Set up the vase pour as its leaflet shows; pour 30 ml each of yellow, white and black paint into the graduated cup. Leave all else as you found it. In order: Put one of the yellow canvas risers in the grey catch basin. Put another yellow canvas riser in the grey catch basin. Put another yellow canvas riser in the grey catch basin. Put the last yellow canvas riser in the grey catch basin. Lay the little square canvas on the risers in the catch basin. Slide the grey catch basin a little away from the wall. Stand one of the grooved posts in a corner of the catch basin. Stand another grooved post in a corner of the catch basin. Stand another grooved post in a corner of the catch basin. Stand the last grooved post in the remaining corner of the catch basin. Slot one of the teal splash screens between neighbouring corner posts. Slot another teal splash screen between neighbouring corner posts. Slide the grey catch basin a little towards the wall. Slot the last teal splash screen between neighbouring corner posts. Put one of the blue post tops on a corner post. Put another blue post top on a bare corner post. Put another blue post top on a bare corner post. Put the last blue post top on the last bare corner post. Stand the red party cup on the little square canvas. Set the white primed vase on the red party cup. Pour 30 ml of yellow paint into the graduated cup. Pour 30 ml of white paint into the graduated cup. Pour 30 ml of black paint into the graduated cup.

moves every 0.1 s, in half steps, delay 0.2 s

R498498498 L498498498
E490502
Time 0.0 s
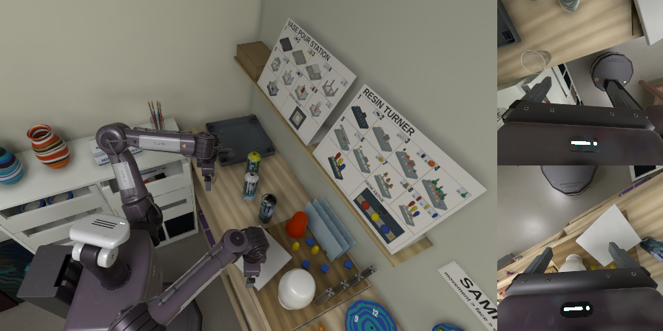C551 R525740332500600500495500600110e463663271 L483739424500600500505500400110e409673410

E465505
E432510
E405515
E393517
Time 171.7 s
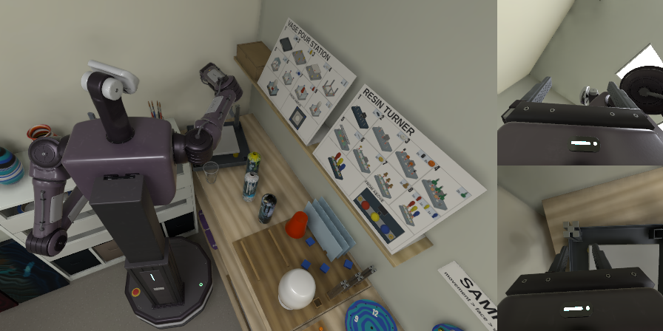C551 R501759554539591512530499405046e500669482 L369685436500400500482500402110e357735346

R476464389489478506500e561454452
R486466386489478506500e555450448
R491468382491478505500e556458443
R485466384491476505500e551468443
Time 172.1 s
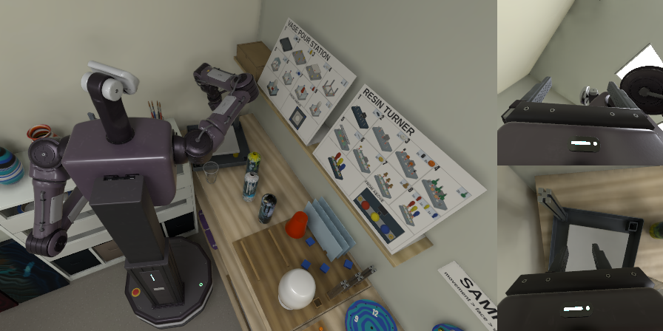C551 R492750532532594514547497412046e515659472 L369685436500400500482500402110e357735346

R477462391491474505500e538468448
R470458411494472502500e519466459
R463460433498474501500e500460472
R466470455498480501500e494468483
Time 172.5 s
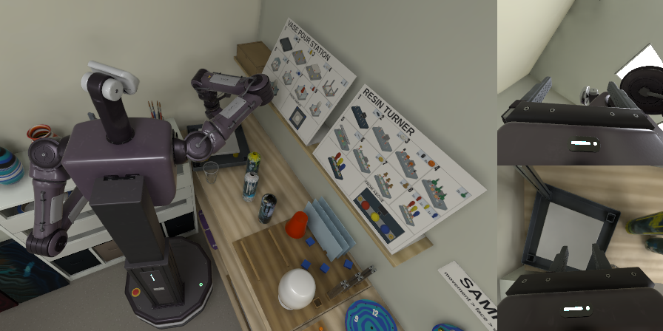C551 R489743508525596514563495422046e527650459 L370685436500400500482500402110e357735346

R475480473498486501500
R488490485
hold
hold
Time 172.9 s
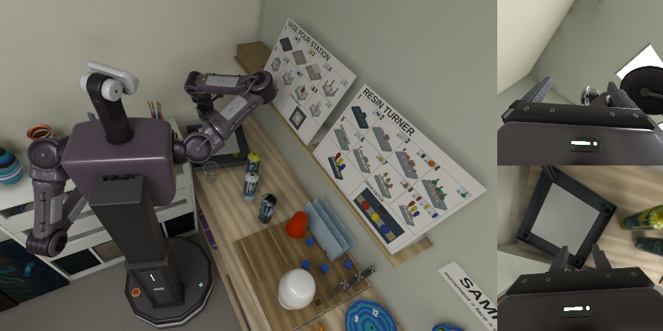C551 R482736497523596517574495433046e527644455 L369685436500400500482500402110e357735346

hold
hold
R497498497
B500500499
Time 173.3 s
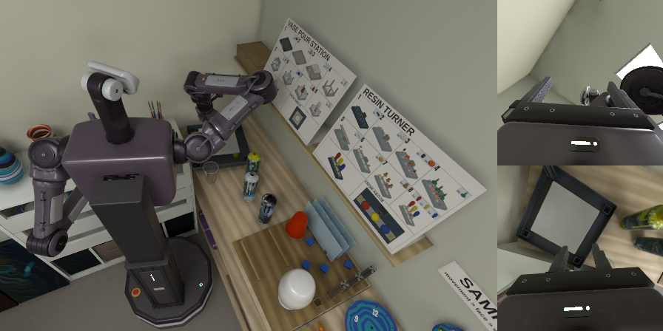C551 R482736497522596517575494434046e527644454 L369685436500400500482500402110e357735346

B500499493
B499498485
R501500497500498500500 B498498477
B497497470
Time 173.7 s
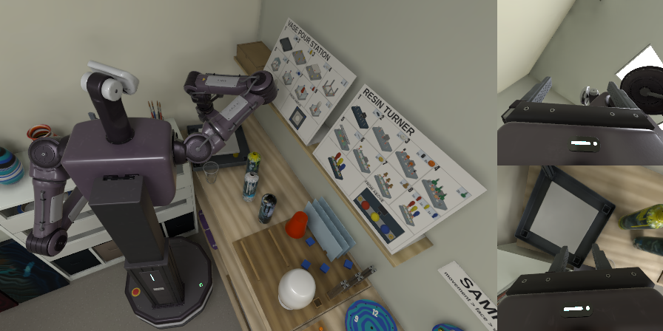C551 R483735496523596517574494433046e528644454 L370685437500400500480500402110e357735347

B497496462
B496495455
B496495448
B495494442
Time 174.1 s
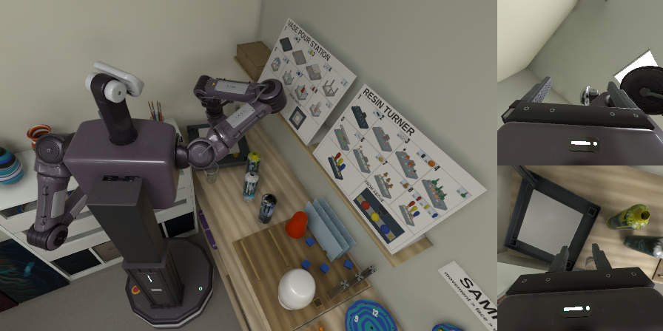C551 R496736488524596515567494426046e535644443 L377685441500400500471500404110e355735352

B495493437
B494493432
B494493428
B493492425
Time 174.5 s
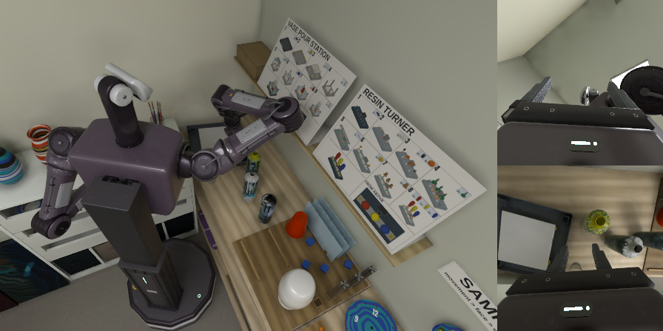C551 R517736471526596510552494415046e546644421 L391685446500400500453500411110e353735363

B493492422
B493492420
B493492419
B493492419
